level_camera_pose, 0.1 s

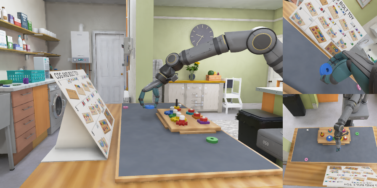R 36 167 807, 0 100 0, -100 0 2, 34, tips 13 15 105, 18 62 105, 3 61 105. Base. Camera 265, 0 14 99, 100 -1 0
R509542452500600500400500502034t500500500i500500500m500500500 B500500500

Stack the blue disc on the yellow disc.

R519539464500600500400500500020t501513498i500492499m500496499
